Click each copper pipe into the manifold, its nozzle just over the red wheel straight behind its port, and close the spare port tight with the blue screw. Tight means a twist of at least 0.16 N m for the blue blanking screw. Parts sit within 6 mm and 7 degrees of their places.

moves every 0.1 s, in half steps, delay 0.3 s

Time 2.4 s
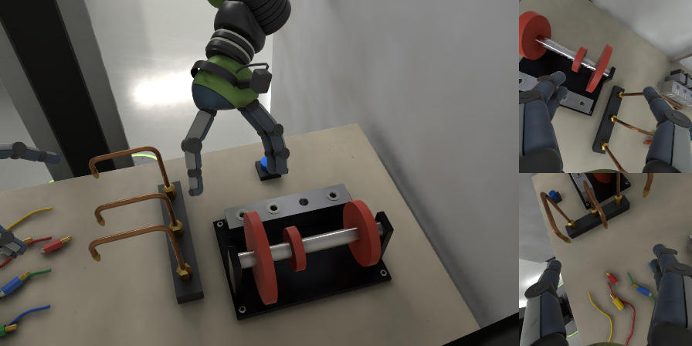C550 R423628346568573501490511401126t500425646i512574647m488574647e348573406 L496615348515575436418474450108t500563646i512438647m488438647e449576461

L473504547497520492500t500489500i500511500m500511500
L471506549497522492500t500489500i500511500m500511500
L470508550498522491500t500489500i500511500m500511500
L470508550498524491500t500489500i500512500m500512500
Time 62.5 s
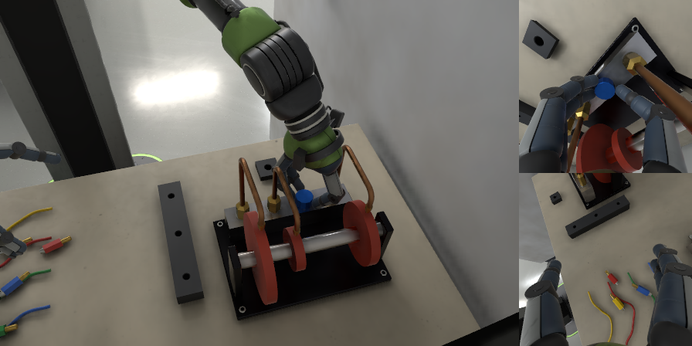C550 R423628346568573501490511401126t500425646i512574647m488574647e348573406 L523646362499600500579501438025t500523644i512482646m488479646e461569442

Lt500482493i500516494m500518494
Lt500480491i500518493m500520493
Lt500479490i500519492m500521492
L498500501500502500500m500520492
L498500501500514500500
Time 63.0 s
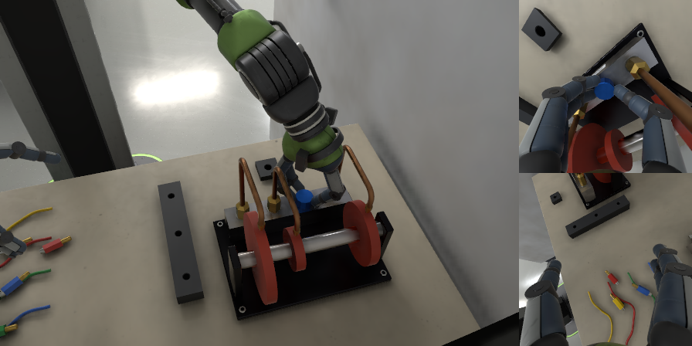C550 R423628346568573501490511401126t500425646i512574647m488574647e348573406 L523646363500600500586500449019t500519643i512485646m488481646e460569441

L498500501500526500500
L498500501500538500500
L498500501500540500500
L498500501499530498500
hold
